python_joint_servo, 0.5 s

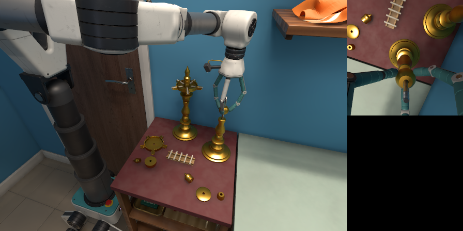R joints 86 -5 -97 63 89 -82 -12, 630 153 242, 0 1 -100, 18 98 1, 31, tips 0 -21 199, 19 11 199, -19 11 200. Torso joints 525. Camera 619 -445 638, -24 76 -60, 95 30 -1
arm.servo_j([1.495, -0.083, -1.685, 1.093, 1.553, -1.426, -0.212])
arm.gripper.move(0.031)
arm.move_thumb(0.000, -0.021, 0.199)
arm.move_index(0.019, 0.011, 0.199)
arm.move_middle(-0.019, 0.011, 0.200)
torso.move(0.525)

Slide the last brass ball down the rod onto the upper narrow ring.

arm.servo_j([1.458, -0.089, -1.707, 1.077, 1.528, -1.391, -0.217])
arm.gripper.move(0.016)
arm.move_thumb(0.000, -0.006, 0.195)
arm.move_index(-0.003, -0.001, 0.190)
arm.move_middle(0.004, 0.000, 0.191)
